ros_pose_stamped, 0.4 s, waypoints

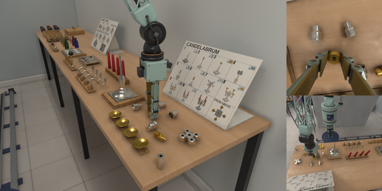R 838 -245 29, 0 0 -100, -26 -97 0, 40. Base. Camera 412 -921 507, 44 78 -45, 87 -50 -2
pose: {position: {x: 0.8380, y: -0.2452, z: 0.0287}, orientation: {x: 0.992, y: -0.129, z: 0.001, w: 0.000}}
gripper: {position: 0.0405}
base: {forward: 0.0000, left: 0.0000, turn_left: 0.000}

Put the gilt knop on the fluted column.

pose: {position: {x: 0.8377, y: -0.2439, z: 0.0439}, orientation: {x: 0.992, y: -0.126, z: 0.000, w: 0.000}}
gripper: {position: 0.0013}
